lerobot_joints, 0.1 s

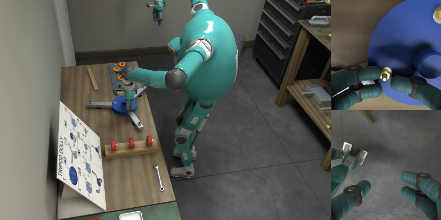R joints 70 96 -41 131 -69 96 -62, 307 -310 210, 0 0 -100, 47 -88 0, 40, tips 0 -29 145, 12 28 146, -12 28 146. L joints 52 96 -59 118 -89 71 -37, 350 405 35, 0 -1 -100, 28 -96 0, 10, tips 0 14 129, 12 -13 131, -12 -11 130. Torso joints 483. Base. Camera 47 1694 1187, 6 -75 -66, -99 -13 5
{"right_j1.pos": 70.3, "right_j2.pos": 96.5, "right_j3.pos": -41.1, "right_j4.pos": 130.8, "right_j5.pos": -68.9, "right_j6.pos": 95.6, "right_j7.pos": -62.1, "right_grip.pos": 31, "right_thumb_x.pos": 0.0, "right_thumb_y.pos": -29.0, "right_thumb_z.pos": 145.3, "right_index_x.pos": 11.5, "right_index_y.pos": 27.7, "right_index_z.pos": 146.5, "right_middle_x.pos": -11.5, "right_middle_y.pos": 27.7, "right_middle_z.pos": 146.3, "left_j1.pos": 52.1, "left_j2.pos": 95.9, "left_j3.pos": -58.6, "left_j4.pos": 117.5, "left_j5.pos": -89.3, "left_j6.pos": 71.3, "left_j7.pos": -37.2, "left_grip.pos": 8, "left_thumb_x.pos": 0.0, "left_thumb_y.pos": 14.2, "left_thumb_z.pos": 129.2, "left_index_x.pos": 11.5, "left_index_y.pos": -13.5, "left_index_z.pos": 131.0, "left_middle_x.pos": -11.5, "left_middle_y.pos": -11.5, "left_middle_z.pos": 130.2, "t1.pos": 483.3, "forward.pos": 0.0, "left.pos": 0.0, "turn_left.pos": 0.0}

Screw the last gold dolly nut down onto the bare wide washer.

{"right_j1.pos": 70.3, "right_j2.pos": 96.5, "right_j3.pos": -41.1, "right_j4.pos": 130.8, "right_j5.pos": -68.9, "right_j6.pos": 95.6, "right_j7.pos": -62.1, "right_grip.pos": 31, "right_thumb_x.pos": 0.0, "right_thumb_y.pos": -29.1, "right_thumb_z.pos": 145.2, "right_index_x.pos": 11.5, "right_index_y.pos": 27.5, "right_index_z.pos": 146.4, "right_middle_x.pos": -11.5, "right_middle_y.pos": 28.3, "right_middle_z.pos": 146.3, "left_j1.pos": 52.2, "left_j2.pos": 95.8, "left_j3.pos": -58.6, "left_j4.pos": 117.6, "left_j5.pos": -89.4, "left_j6.pos": 71.4, "left_j7.pos": -37.3, "left_grip.pos": 6, "left_thumb_x.pos": 0.0, "left_thumb_y.pos": 12.3, "left_thumb_z.pos": 129.3, "left_index_x.pos": 11.5, "left_index_y.pos": -12.9, "left_index_z.pos": 130.8, "left_middle_x.pos": -11.5, "left_middle_y.pos": -9.6, "left_middle_z.pos": 130.3, "t1.pos": 483.3, "forward.pos": 0.0, "left.pos": 0.0, "turn_left.pos": 0.0}
